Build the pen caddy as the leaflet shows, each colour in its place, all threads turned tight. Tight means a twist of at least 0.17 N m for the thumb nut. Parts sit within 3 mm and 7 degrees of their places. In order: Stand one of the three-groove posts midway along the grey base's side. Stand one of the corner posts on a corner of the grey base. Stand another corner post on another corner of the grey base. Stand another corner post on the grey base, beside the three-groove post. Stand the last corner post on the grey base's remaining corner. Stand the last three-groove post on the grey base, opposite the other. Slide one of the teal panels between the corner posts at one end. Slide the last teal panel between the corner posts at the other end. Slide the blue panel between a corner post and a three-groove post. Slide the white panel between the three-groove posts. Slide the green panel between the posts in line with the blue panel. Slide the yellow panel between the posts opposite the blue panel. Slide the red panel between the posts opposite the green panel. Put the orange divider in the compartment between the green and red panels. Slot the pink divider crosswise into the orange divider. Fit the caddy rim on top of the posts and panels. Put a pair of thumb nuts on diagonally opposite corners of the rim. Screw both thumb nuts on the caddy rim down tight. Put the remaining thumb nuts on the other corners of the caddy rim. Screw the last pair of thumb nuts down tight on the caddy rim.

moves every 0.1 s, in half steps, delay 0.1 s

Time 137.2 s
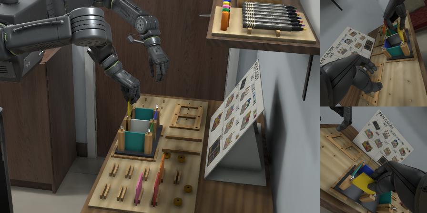C526 R482682629503600499598496481000t513532604i520543605m506545605r491536548l482535543e455599569 L504677674500600500448500585032t513483604i520439605m505438606r491466555l482468550e441616744

R497562499497504499500
R497562499497504497500
R497558499t501506498i499497499e508538523
R496542500t500502500i500499500m500499500
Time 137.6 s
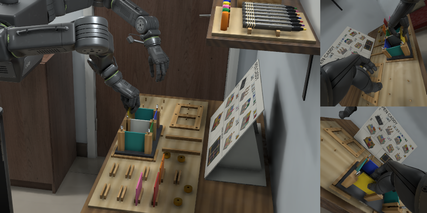C526 R483692629504600497598496480000t513532604i520543605m506545605r491536548l482535543e457606572 L504677674500600500448500585032t513483604i520439605m505438606r491466555l482468550e441616744

R497522499t500499500i500501500m500501500
Rt500499500i500501500m500501500
Rt500498500i500502500m500502500
Rt500498500i500503500m500503500
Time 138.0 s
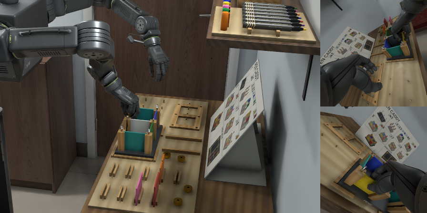C526 R482697629505600496598495479003t513530605i521545606m506546606r491536548l482535543e458609574 L504677674500600500448500585032t513483604i520439605m505438606r491466555l482468550e441616744

Rt500495500i500507500m500507500r500499501l500500501
Rt500496500i500507500r500498503l500499503
Rt500498500r500498503
Ri499503500r500499505l501499504
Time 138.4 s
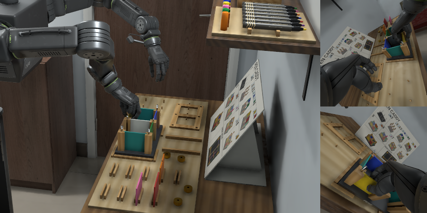C526 R482697629505600496598495479013t513526605i521551606m506552606r491535549l482534544e458609574 L504677674500600500448500585032t513483604i520439605m505438606r491466555l482468550e441616744

R497484499i499501500l501499503
R497456499r500500503l501499503
R501426487t500498500i500501500m500502500r500500502
R505404467e481432454
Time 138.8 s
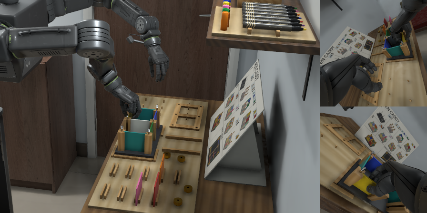C526 R483695629505600496598495479015t513526605i520553606m506553606r492534554l482533549e457608574 L504677674500600500448500585032t513483604i520439605m505438606r491466555l482468550e441616744

R515412432i500501500r500500501l500500501e472428425
R525442394501498502500
R531474365
R535494350502496504500e451486373
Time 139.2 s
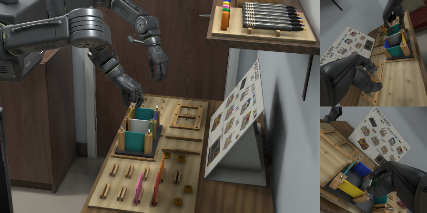C526 R485681620505600497598495480018t512524605i520554606m506555606r492534555l482532550e454597563 L504677674500600500448500585032t513483604i520439605m505438606r491466555l482468550e441616744

R535502346e442510362
R534502346503496501500e430536354
R534504346503498501500e421562354
R535504344501498502500e415562370
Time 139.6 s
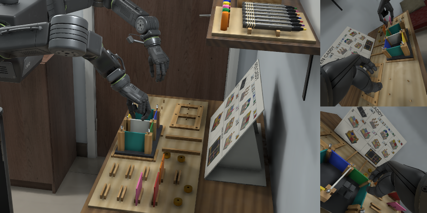C526 R491681596503600498598497482018t512524605i520554606m506555606r492534555l482532550e445598540 L504677674500600500448500585032t513483604i520439605m505438606r491466555l482468550e441616744

R536504341501498502500e409556387
R536504341501496502500e413544410
R536504343e423528432
R536504343500496500500e431530445
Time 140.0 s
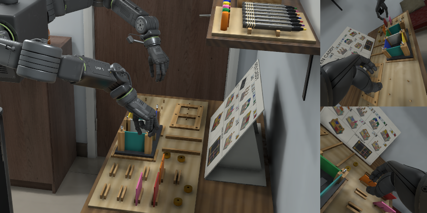C526 R498682571501600499599499483018t512524605i520554606m506555606r492534555l482532550e430607520 L504677674500600500448500585032t513483604i520439605m505438606r491466555l482468550e441616744

R535506346500498500500
R533514349501498502500
R529528375
R518544415500498500500
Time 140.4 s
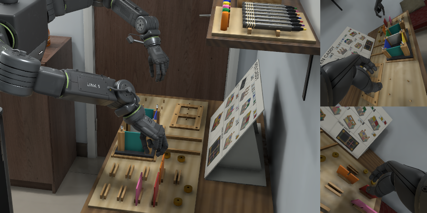C526 R504683545500600500599500485018t512524605i520554606m506555606r492534555l482532550e420611512 L504677674500600500448500585032t513483604i520439605m505438606r491466555l482468550e441615744

R510546454
R503532481
hold
hold
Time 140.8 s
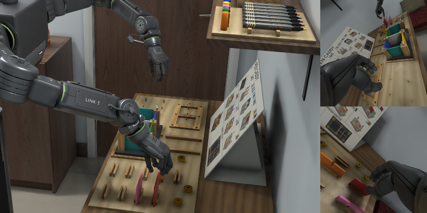C526 R507690534500600500599500486018t512524605i520554606m506555606r492534555l482532550e419615511 L504677673500600500448500585032t513483604i520439605m505438606r491466555l482468550e441615744

hold
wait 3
R499498503
R497498503
hold
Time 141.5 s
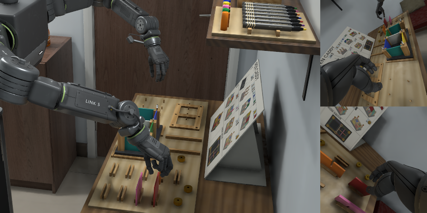C526 R507691534500600500599500486018t512524605i520554606m506555606r492534555l482532550e420615511 L504677673500600500448500585032t513483604i520439605m505438606r491466555l482468550e441615744

hold
hold
R498520501
R498542501t500503500i500496500m500496500
R498558501500502500500t500506500i500494500m500494500
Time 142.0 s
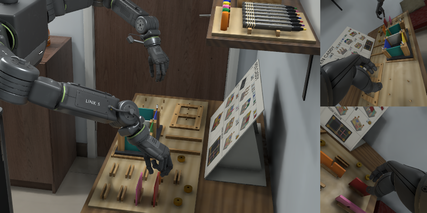C526 R507691534500600500599500486018t512524605i520554606m506555606r492534555l482532550e420615511 L504677673500600500448500585032t513483604i520439605m505438606r491466555l482468550e441615744

R497558499i500494500m500494500
R498540501t500505500i500494500m500493500
Rt500505500i500494500m500494500
R498506501t500505500i500494499m500493499
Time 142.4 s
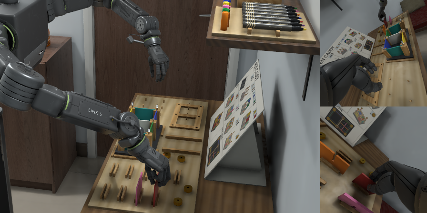C526 R507700534500600500599500485006t513529605i520548606m506548606r492534555l482532550e422620513 L504677673500600500448500585032t513483604i520439605m505438606r491466555l482468550e441615744

hold
Rt501505498m499497498
Rt501511496i499496499m499497498r500500498l500501498
R497484499t502513495i498495498m499496497l501500498e503486501 Le503500497
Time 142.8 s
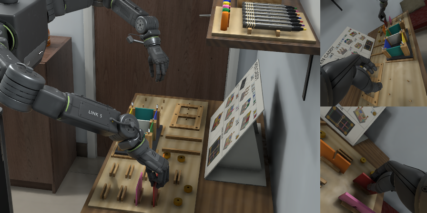C526 R507701534500600500599500485001t512530605i520544606m506544606r492534555l482532550e422620513 L504677674500600500448500585032t513483604i520439605m505438606r491466555l482468550e441615744

R497456499t501511496r500500497l501500498
R497416499t501509497l501500498
R498380501i499495498r500500498
R490366518m500496498r500500498l500500498e474442490
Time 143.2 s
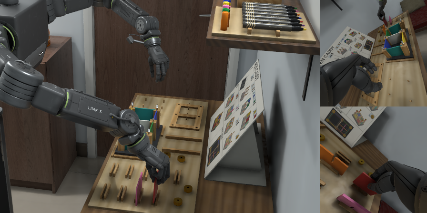C526 R507695534500600500599500485000t512532604i520544606m505544605r492534552l483533548e421617512 L504677673500600500448500585032t513483604i520439605m505438606r491466555l482468550e441615744

R480370544i499496498r500500498l500500498
R468398580t501508497r500500498
R456438612499500498500r500500498l500501498
R447470634
